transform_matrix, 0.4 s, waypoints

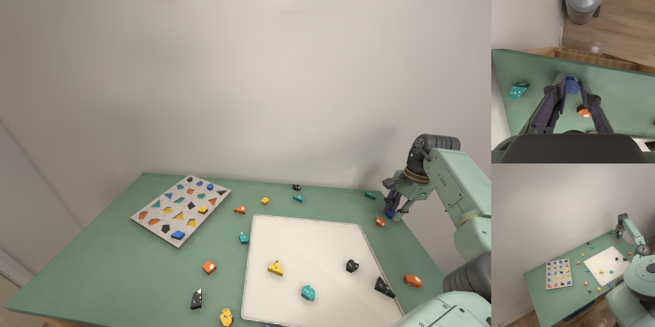R 722 -439 25, 0 0 -100, -99 -15 0, 25. Base. Camera 245 10 492, 84 10 -54, 11 -99 0
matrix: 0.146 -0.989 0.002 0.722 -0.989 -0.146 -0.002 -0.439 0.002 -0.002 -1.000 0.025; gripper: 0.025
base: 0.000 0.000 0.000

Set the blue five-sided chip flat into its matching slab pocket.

matrix: 0.146 -0.989 0.002 0.722 -0.989 -0.146 -0.001 -0.436 0.002 -0.002 -1.000 0.050; gripper: 0.019
